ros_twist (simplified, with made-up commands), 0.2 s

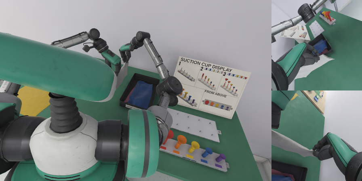R 674 -146 171, 14 -4 -99, 46 89 3, 0, tips 14 34 124, 22 47 124, 4 44 124, -13 47 121, -28 49 109. L 494 -82 177, 0 -1 -100, 32 95 -1, 0, tips 16 -50 123, 21 -64 125, 5 -45 125, -12 -49 121, -28 -52 110. Base. Camera -122 -144 619, 74 -10 -67, -3 -99 11

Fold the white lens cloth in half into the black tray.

right_twist: {linear: {x: 0.000, y: 0.000, z: 0.000}, angular: {x: 0.00, y: 0.00, z: 0.00}}
right_gripper: {position: 0.000}
right_thumb: {thumb_x: 0.000, thumb_y: 0.000, thumb_z: 0.000}
right_index: {index_x: 0.000, index_y: 0.000, index_z: 0.000}
right_middle: {middle_x: 0.000, middle_y: 0.000, middle_z: 0.000}
right_ring: {ring_x: 0.000, ring_y: 0.000, ring_z: 0.000}
right_little: {little_x: 0.000, little_y: 0.000, little_z: 0.000}
left_twist: {linear: {x: 0.000, y: 0.000, z: 0.000}, angular: {x: 0.00, y: 0.00, z: 0.00}}
left_gripper: {position: 0.000}
left_thumb: {thumb_x: 0.000, thumb_y: 0.000, thumb_z: 0.000}
left_index: {index_x: 0.000, index_y: 0.000, index_z: 0.000}
left_middle: {middle_x: 0.000, middle_y: 0.000, middle_z: 0.000}
left_ring: {ring_x: 0.000, ring_y: 0.000, ring_z: 0.000}
left_little: {little_x: 0.000, little_y: 0.000, little_z: 0.000}
cmd_vel: {linear: {x: -0.003, y: -0.025}, angular: {z: 0.00}}
